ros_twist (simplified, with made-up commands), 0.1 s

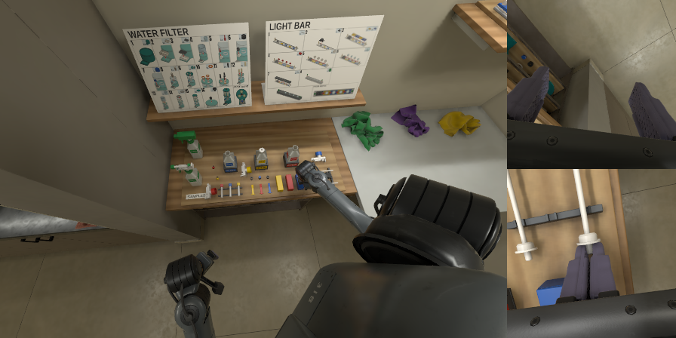R 196 -497 900, -24 -24 -94, -71 70 0, 7. L 310 91 1077, 0 0 -100, 0 100 0, 94. Base. Head -50 65. Camera 199 -47 1815, 28 -33 -90, -77 -64 0

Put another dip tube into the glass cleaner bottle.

right_twist: {linear: {x: 0.120, y: 0.065, z: 0.137}, angular: {x: -0.15, y: -0.36, z: -0.57}}
right_gripper: {position: 0.000}
left_twist: {linear: {x: 0.000, y: 0.000, z: 0.000}, angular: {x: 0.00, y: 0.00, z: 0.00}}
left_gripper: {position: 0.094}
cmd_vel: {linear: {x: 0.000, y: 0.000}, angular: {z: 0.00}}
head: {pan: 0.00, tilt: 0.00}
